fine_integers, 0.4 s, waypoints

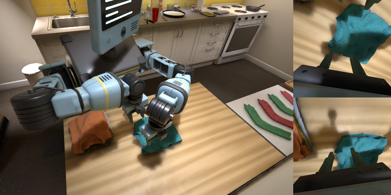R 401 -8 92, 3 6 -100, 3 100 6, 52. L 541 -9 93, -9 6 -99, 3 100 6, 52. Base. Camera 781 -255 648, -58 45 -68, 59 81 4
40098,-808,9215,494,31111,900,5214,54056,-911,9280,-391,-30446,-931,5222,0,0,0

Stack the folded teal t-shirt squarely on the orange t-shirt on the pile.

40677,758,7696,3655,30799,1212,5214,53446,-2390,7674,-3777,-30218,-1474,5222,0,-4,-3
